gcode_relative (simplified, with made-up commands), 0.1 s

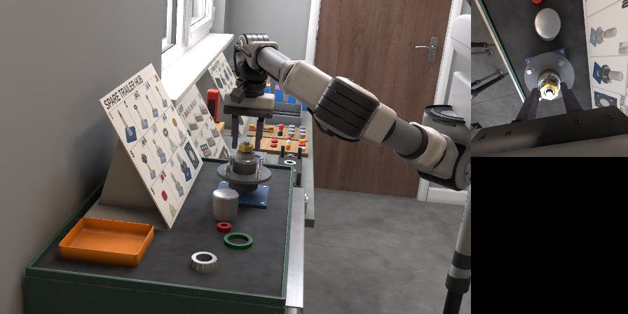R 678 -88 133, 0 0 -100, 100 -3 0, 42. Base. Camera 582 1265 567, 8 -94 -33, -99 -11 7

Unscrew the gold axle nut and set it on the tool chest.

G91 G1 X0.0 Y0.0 Z0.0 A0.0 B0.0 C-12.5 S42.0
